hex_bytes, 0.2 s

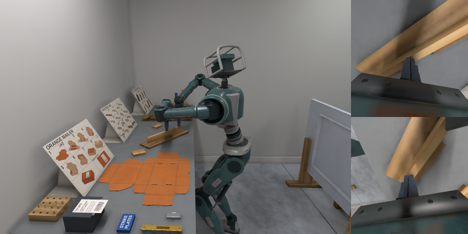R 12 585 1697, -2 100 2, -100 -2 0, 0. L -85 584 1599, -3 100 2, -100 -3 0, 0. Base. Camera 656, -1 29 96, 100 3 0

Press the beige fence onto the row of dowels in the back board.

7DA82571F7E47F87FEF457D88266F77E47F87FBF45800800800
